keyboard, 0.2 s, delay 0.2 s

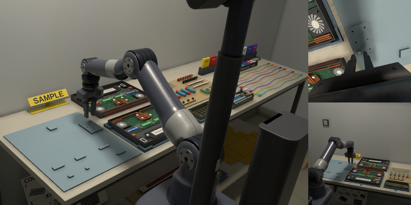R -206 754 1369, 0 100 0, -69 0 -72, 24. Base. Camera 809, 5 44 90, 99 -10 0

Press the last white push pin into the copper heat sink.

> d1 f9
